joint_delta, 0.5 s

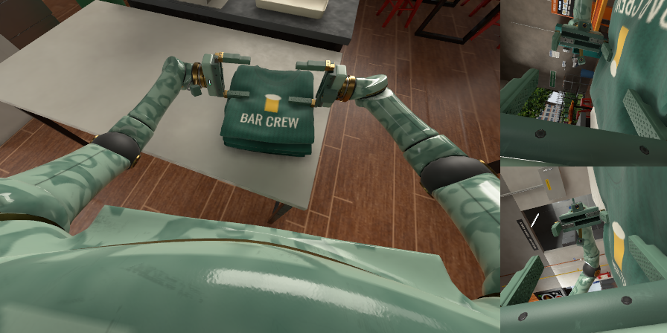R joints 60 28 -53 62 -59 76 -25, 589 -67 134, 3 100 -4, 1 -4 -100, 108. L joints 51 22 -29 63 146 -86 29, 591 84 134, 7 -100 -3, 1 3 -100, 107. Torso joints 275. Base. Head 8 66. Camera 148 8 487, 41 6 -91, 14 -99 0

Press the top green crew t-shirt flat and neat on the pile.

R490516509542504463536502 L491510503535487525517503 T499 B500500500
